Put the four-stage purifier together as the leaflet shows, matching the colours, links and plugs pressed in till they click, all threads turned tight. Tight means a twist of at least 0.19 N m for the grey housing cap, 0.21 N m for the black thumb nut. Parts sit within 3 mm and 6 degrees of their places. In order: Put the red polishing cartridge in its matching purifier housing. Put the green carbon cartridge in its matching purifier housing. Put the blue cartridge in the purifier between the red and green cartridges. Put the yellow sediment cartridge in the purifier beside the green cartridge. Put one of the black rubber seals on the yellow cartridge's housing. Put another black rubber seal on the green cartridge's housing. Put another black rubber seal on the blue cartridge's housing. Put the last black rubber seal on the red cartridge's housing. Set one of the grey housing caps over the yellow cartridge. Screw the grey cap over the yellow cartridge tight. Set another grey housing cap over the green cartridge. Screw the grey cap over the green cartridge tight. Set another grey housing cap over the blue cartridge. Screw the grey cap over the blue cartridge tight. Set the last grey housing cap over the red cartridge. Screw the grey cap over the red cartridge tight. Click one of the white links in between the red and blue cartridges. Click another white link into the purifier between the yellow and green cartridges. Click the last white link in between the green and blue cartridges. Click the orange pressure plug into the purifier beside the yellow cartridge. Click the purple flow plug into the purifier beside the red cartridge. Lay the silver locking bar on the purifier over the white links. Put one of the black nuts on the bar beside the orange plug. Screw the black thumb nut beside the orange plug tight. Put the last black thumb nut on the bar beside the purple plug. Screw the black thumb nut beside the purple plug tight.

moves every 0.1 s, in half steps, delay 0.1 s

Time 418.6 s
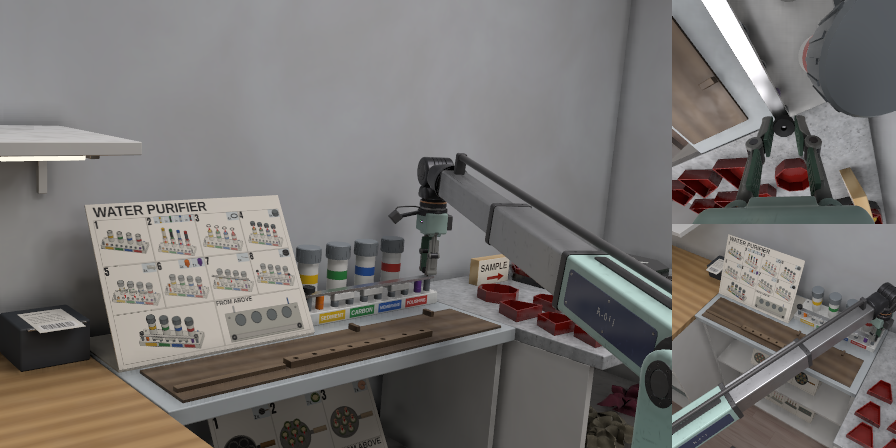C510 R562603704500600500494500600027e568550680

R500502500500600500500
R500502500500556500500
hold
hold
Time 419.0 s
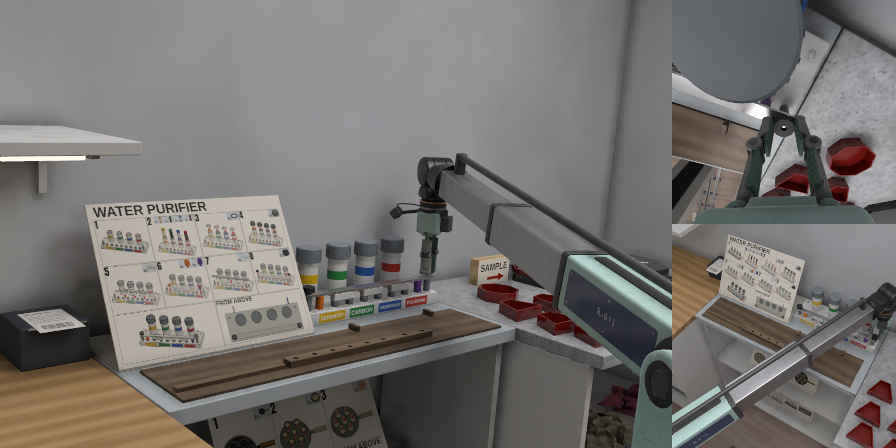C510 R562603704500600500546500589027e568550680

hold
hold
R500502500500500500510
R500502500500492500507
R500502500500452500500
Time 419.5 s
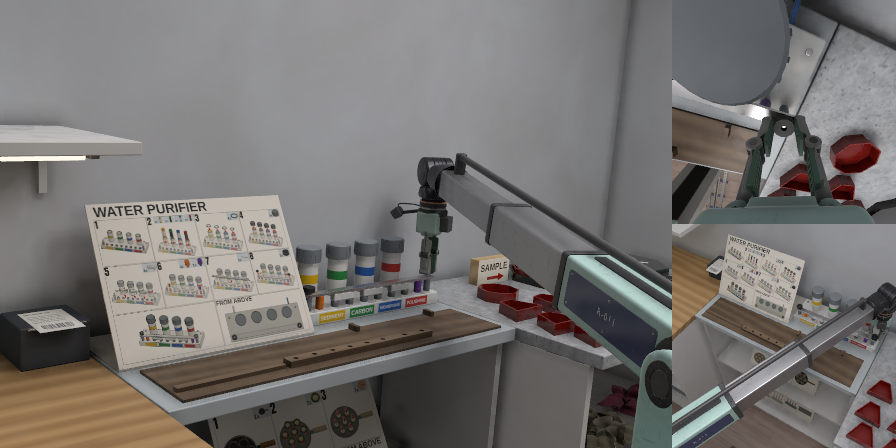C510 R562603704500600500547500588027e568550680

R500500500500406500500
R500498500500372500500
R500496500500358500500
R499498502500356500500
